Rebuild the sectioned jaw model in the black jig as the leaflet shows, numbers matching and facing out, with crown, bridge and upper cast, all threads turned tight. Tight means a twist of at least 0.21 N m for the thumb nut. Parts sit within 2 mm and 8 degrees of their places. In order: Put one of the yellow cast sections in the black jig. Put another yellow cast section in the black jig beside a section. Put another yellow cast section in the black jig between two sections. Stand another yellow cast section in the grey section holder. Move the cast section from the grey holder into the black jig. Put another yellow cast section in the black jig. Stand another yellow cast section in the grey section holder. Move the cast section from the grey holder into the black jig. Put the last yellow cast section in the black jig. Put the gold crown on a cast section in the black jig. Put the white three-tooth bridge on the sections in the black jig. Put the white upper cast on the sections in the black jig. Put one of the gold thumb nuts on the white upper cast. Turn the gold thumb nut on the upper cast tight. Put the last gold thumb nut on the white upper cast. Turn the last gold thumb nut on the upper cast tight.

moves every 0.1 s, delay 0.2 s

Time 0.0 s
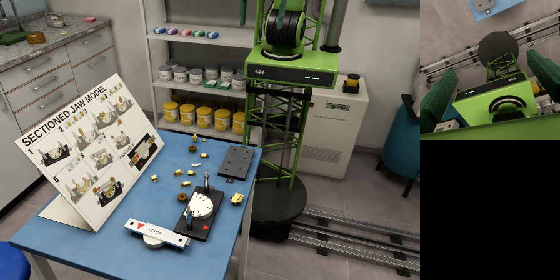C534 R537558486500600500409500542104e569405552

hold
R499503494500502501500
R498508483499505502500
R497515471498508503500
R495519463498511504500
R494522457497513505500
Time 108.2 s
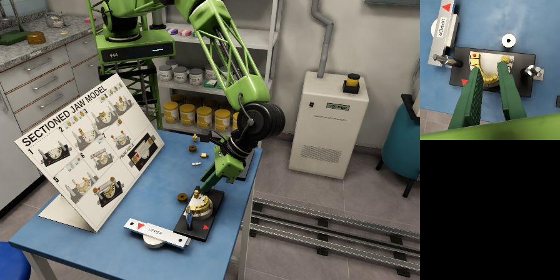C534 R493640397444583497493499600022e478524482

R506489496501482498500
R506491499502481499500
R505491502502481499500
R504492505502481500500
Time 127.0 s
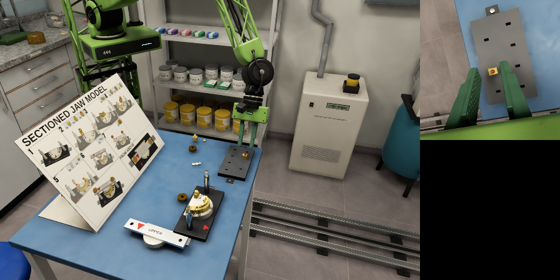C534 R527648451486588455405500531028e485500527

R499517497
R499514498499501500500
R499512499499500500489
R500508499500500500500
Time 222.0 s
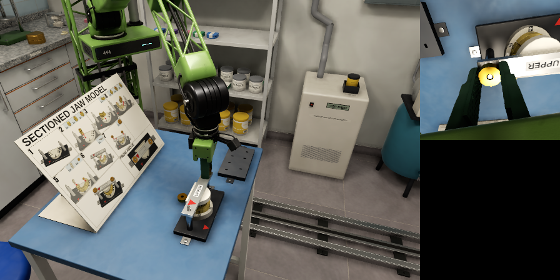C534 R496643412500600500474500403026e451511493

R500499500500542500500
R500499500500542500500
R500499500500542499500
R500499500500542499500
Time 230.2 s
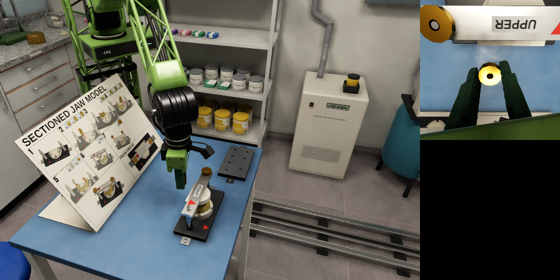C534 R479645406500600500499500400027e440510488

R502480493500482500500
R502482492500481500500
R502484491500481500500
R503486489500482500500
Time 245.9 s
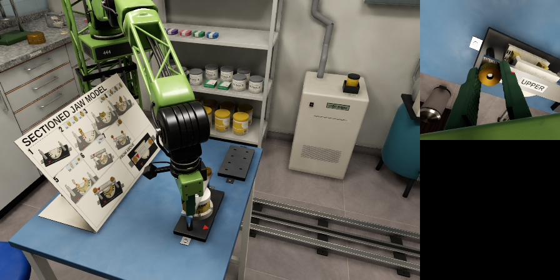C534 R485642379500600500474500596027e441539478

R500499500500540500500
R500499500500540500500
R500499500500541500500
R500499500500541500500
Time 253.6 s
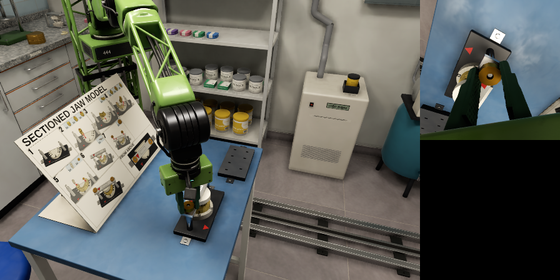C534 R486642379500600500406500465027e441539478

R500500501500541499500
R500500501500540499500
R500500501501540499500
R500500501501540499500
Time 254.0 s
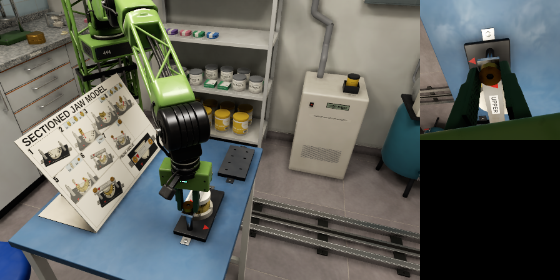C534 R485642379500600499403500525027e441539478

R500500501500541500500
R500500501500541500500
R500500501500540500500
R500500500500540499500
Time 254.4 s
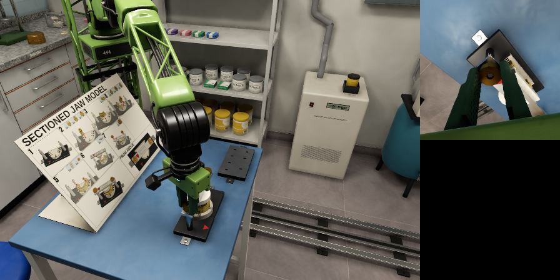C534 R485642379500600500434500575027e441539478

R500500500500540499500
R500500500500540500500
R500499500500541500500
R500499500500541500500
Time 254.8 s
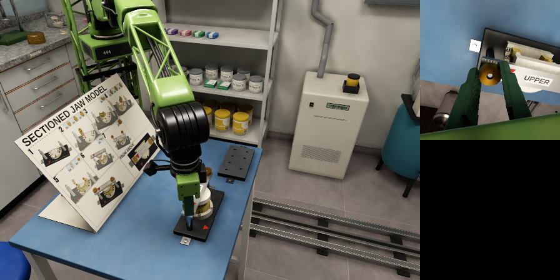C534 R485642379500600500488500599027e441539478

R500499500500540500500
R500499500500540500500
R500499500500540500500
R500499500500530500500
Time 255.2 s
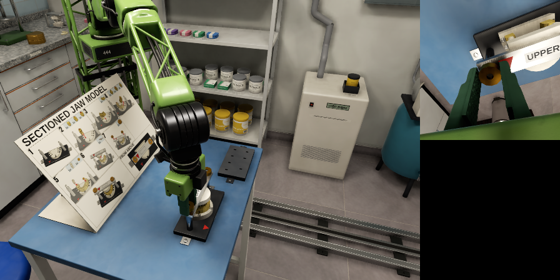C534 R485642379500600500547500588027e441539478

R500499500500514500510
R500499500500504500508
hold
hold
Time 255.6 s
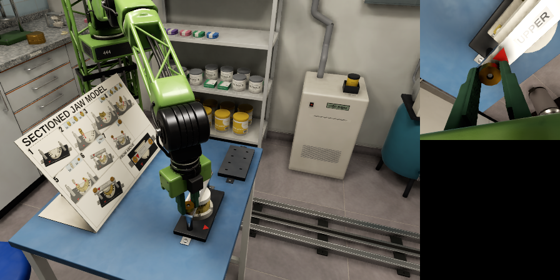C534 R485642379500600500579500561029e441539478

R500501500500499500500
R500500500500489500500
R500500500500473500500
R500500500500463500500
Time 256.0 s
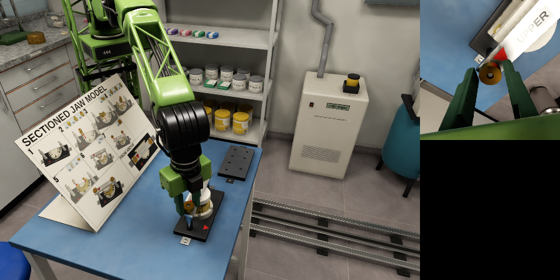C534 R485642379500600500578500563035e441539478

R500500500500460500500
R500500500500459500500
R500500500500459500500
R500500500500460500500
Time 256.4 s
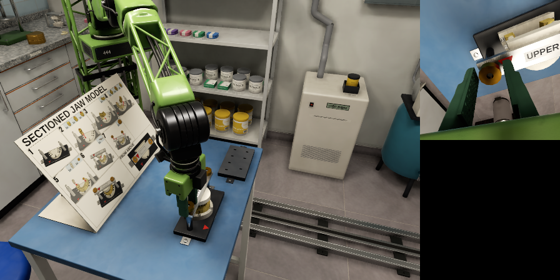C534 R485642379500600500534500594035e441539478

R500500500500460500500
R500500500500460500500
R500500500500460500500
R500500500500460500500
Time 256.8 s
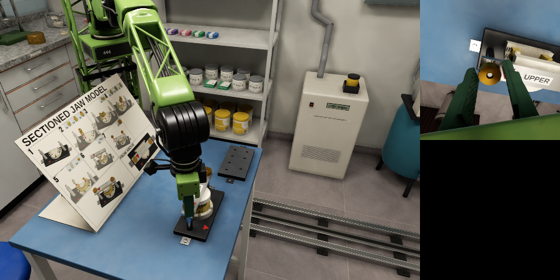C534 R485642379500600500475500597035e441539478

R500500500500459500500
R500500500500459500500
R500500500500460500500
R500500500500460500500
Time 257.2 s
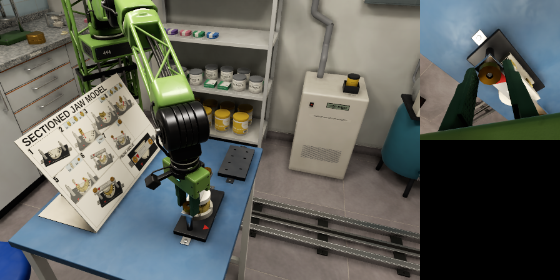C534 R485642379500600500424500565035e441539478

R500500500500460500500
R500500500500460500500
R500500500499460500500
R500500500499459500500
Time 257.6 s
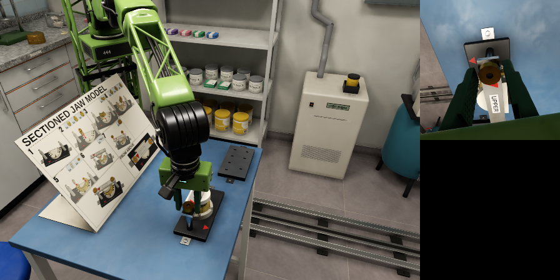C534 R485642379500600500401500511035e441539478

R500500500500459500500
R500501500500460500500
R500501500500460500500
R500499500500460501500
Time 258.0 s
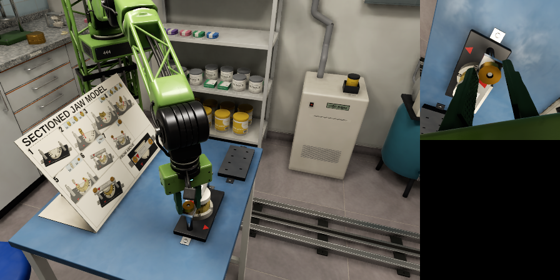C534 R485642379501600500412500452035e441538478

R500500500500460501500
R500500500500460500500
R500499500500459500500
R500500500500459500500
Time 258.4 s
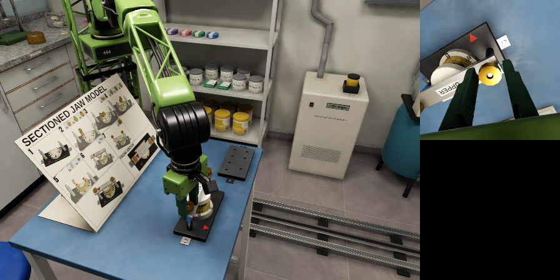C534 R486642379500600500454500411035e441539478

R500501500500460500500
R500500500500460500500
R500500500500460500500
R500500500500460500500
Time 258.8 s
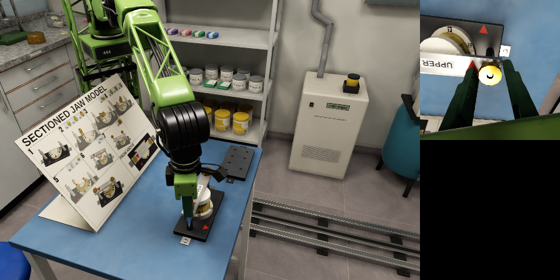C534 R485642379500600500513500401035e441539478

R500500500500460500500
R500500500499459500500
R500500500499459500500
R500499500500460500500
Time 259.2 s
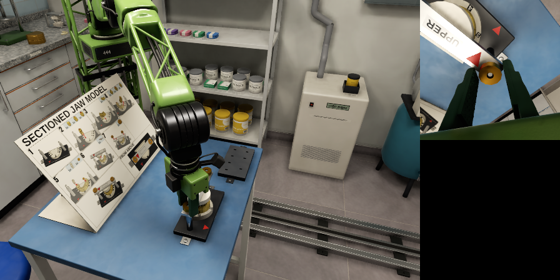C534 R485642379500600500567500426035e441539478

R500500500500460500500
R500501500500465500496
R500500500500480500500
R500502500
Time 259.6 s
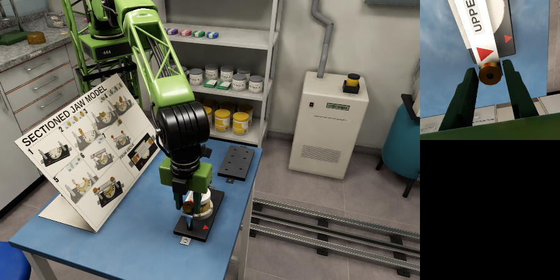C534 R485642379500600500597500476035e441538478

R500501500500499500500
hold
hold
R500501500500500500468
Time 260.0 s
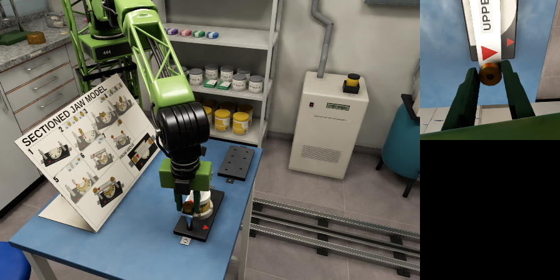C534 R485642379500600500599500488031e441539478

hold
R500500500
hold
hold
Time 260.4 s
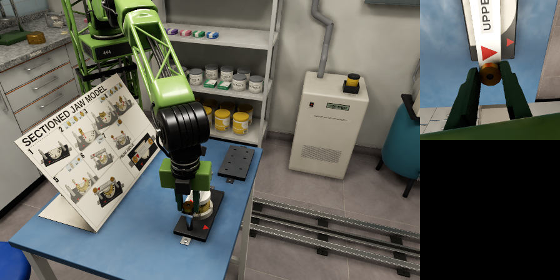C534 R486643379500600500599500488028e441539478

hold
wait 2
R500500500500517500500
R500500500500534500500
R500500500500540500500
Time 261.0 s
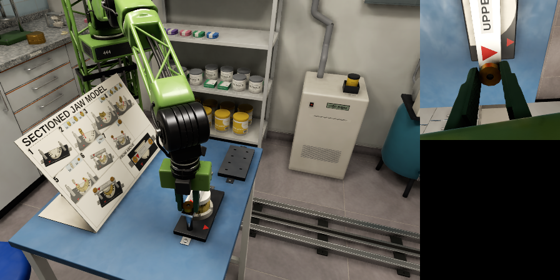C534 R486643379500600500599500488027e441539478

R500500500500540500500
R500500500500541500500
R500500500500541500500
R500500500500540500500
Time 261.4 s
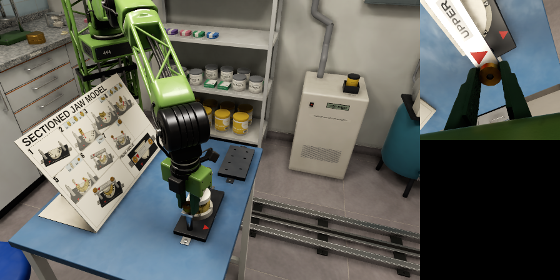C534 R486643379500600500579500438027e441539478

R500500500500540500500
R500499500500541499500
R500499500500541499500
R500499500500540500500
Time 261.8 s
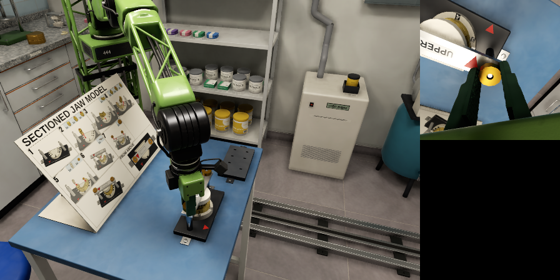C534 R486643379500600500530500404027e441539478

R500499500500540500500
R500499500500540500500
R500499500500540500500
R500499500500541500500
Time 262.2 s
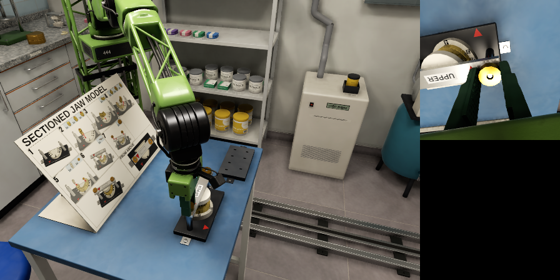C534 R486643379500600500470500405027e441539478

R500499500500541499500
R500499500500540499500
R500499501500540500500
R500499501501541500500
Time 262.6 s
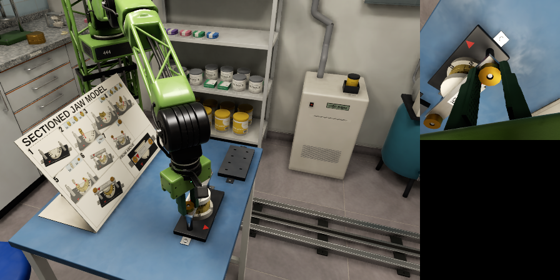C534 R486643379500600500421500439027e441539478

R500499501501541499500
R500499500500540499500
R500499500500540499500
R500499501500540499500
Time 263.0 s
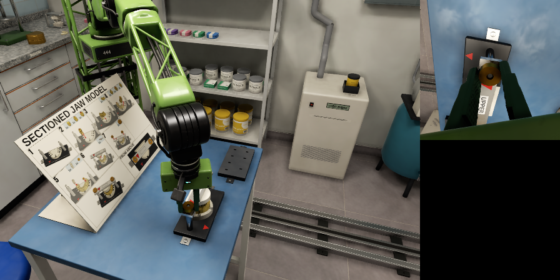C534 R485643379500600500400500495027e441539478

R500499501500541499500
R500499501500541499500
R500499501500540499500
R500499500500540499500
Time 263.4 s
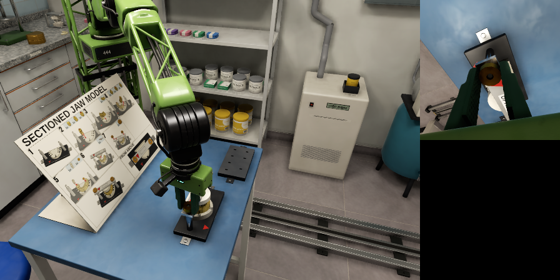C534 R485643379500600499415500552027e441539478

R500499500500541499500
R500499500500541499500
R500499500500540499500
R500499500500540500500
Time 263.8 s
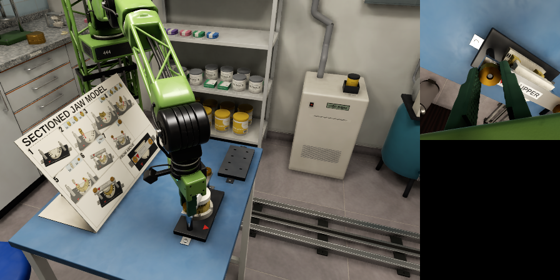C534 R485643379500600500460500591027e441539478

R500499500500540500500
R500499500500540500500
R500499500500541500500
R500499500500541500500
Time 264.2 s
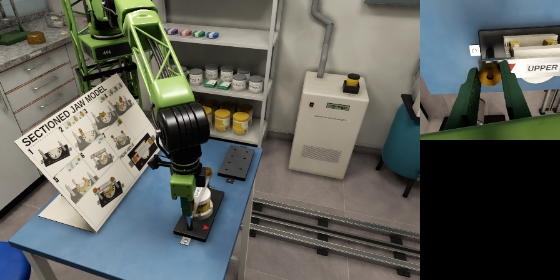C534 R485643379500600500518500598027e441539478

R500499500500540500500
R500499500500530500500
R500499500500514500510
R500499500500503500508
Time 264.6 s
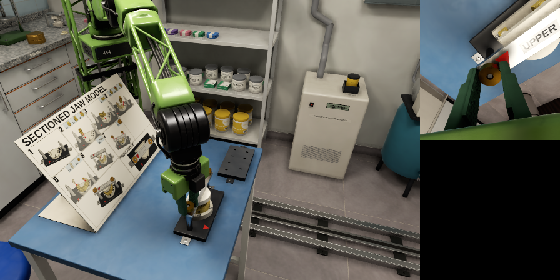C534 R485643379500600500571500571027e441539478

hold
hold
hold
R500500500500489500500
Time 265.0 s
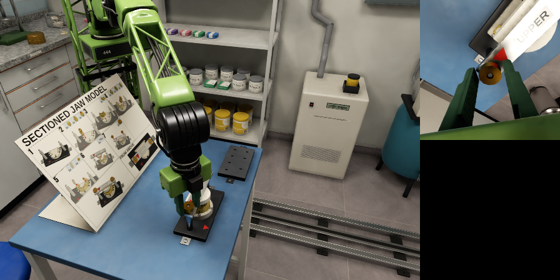C534 R485643379500600500579500561035e441539478

R500500500500473500500
R500500500500463500500
R500500500500460500500
R500500500500460500500
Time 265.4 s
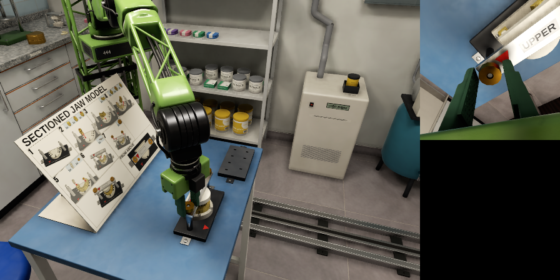C534 R485643379500600500561500579035e441539478

R500500500500460500500
R500500500500460500500
R500500500500459500500
R500500500500459500500
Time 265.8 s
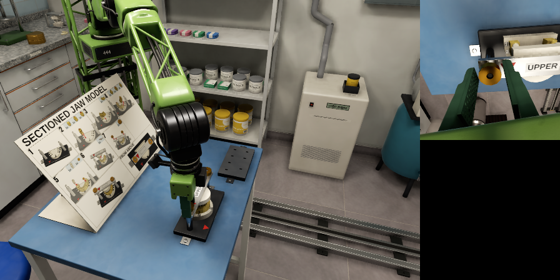C534 R485643379500600500505500600035e441539478

R500500500500460500500
R500500500500460500500
R500500500500460500500
R500500500500460500500
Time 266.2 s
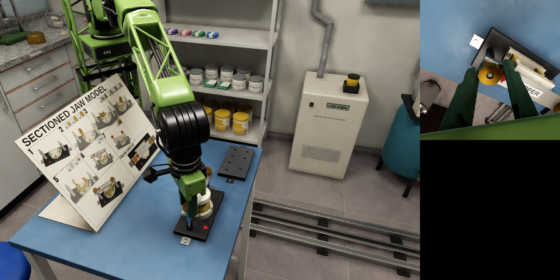C534 R485643379500600500447500585035e441539478

R500500500500459500500
R500500500500459500500
R500500500500460500500
R500500500500460500500
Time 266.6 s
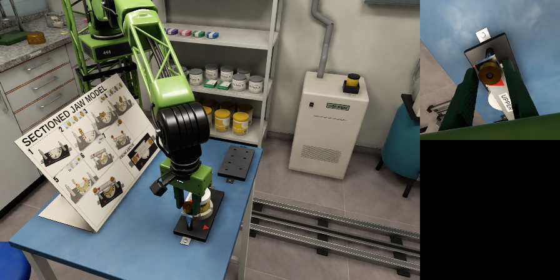C534 R485643379500600500408500540035e441539478

R500500500500460500500
R500500500500460500500
R500500500499460500500
R500500500499459500500
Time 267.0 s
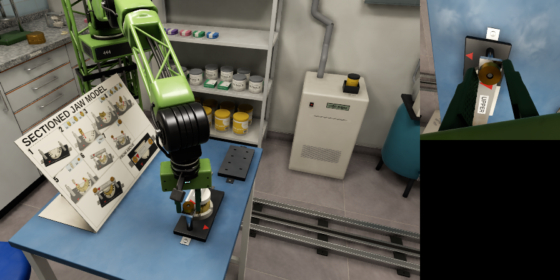C534 R485643379500600500402500481035e441539478

R500499500500459500500
R500500500500460500500
R500501500500460500500
R500500500500460500500
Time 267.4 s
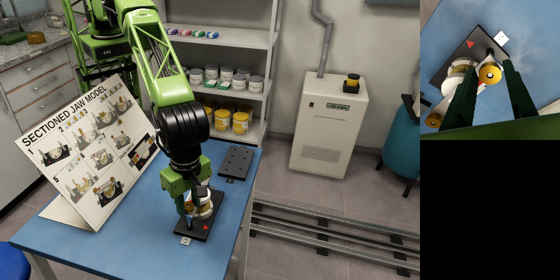C534 R485643379501600500430500428035e441539478

R500500500500460501500
R500500500500460500500
R500499500500459500500
R499500500500459500500
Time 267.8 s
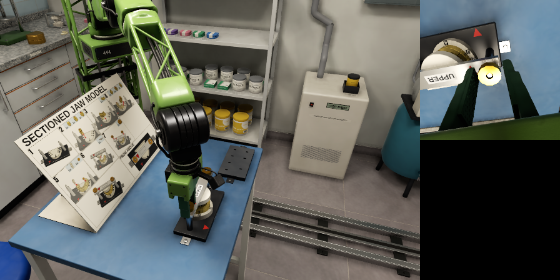C534 R485643379500600500483500401035e441539478

R500500500499460500500
R500500500499460500500
R500500500500460500500
R500501500500460500500
